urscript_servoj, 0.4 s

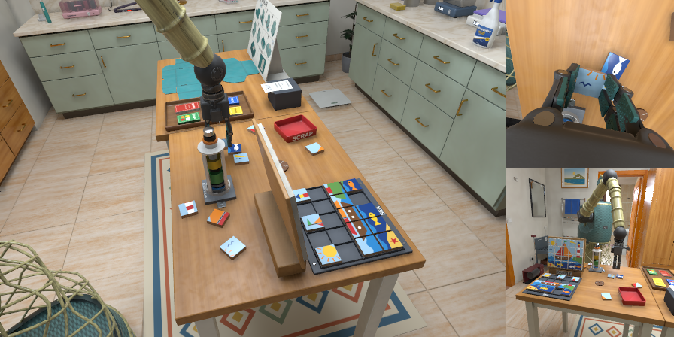R joints 129 -8 -4 101 17 -30 116, 756 -192 73, -1 1 -100, 80 -60 -1, 45. Torso joints 662. Base. Camera 238 -892 653, 53 57 -63, 70 -71 -6
servoj([2.2507, -0.1374, -0.0696, 1.7554, 0.2989, -0.5199, 2.0206])
rq_move(152)
set_torso([0.662])
set_base([0.000, 0.000, 0.0000])

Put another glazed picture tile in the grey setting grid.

servoj([2.1993, -0.0030, -0.1584, 1.6327, 0.2370, -0.5871, 1.9296])
rq_move(186)
